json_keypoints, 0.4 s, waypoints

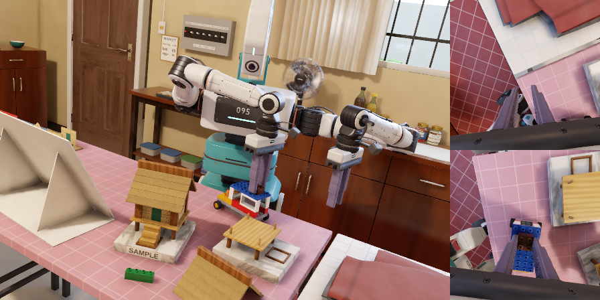R 393 119 914, 0 -1 -100, 86 -51 1, 30. L 358 349 908, 0 0 -100, 86 -51 0, 27. Base. Camera 1474 228 1371, -93 -19 -31, -24 96 13
{"right": {"points": [393.1, 119.4, 1034.1, 371.8, 131.7, 913.9, 415.1, 105.8, 914.2]}, "left": {"points": [358.4, 349.0, 1028.3, 378.6, 337.3, 908.3, 337.8, 361.5, 908.4]}, "base": [0.0, 0.0, 0.000]}

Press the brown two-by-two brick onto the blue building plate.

{"right": {"points": [394.3, 119.7, 1033.1, 366.4, 135.0, 913.1, 420.9, 102.4, 913.1]}, "left": {"points": [359.2, 349.4, 1028.2, 379.4, 337.6, 908.2, 338.6, 361.8, 908.3]}}
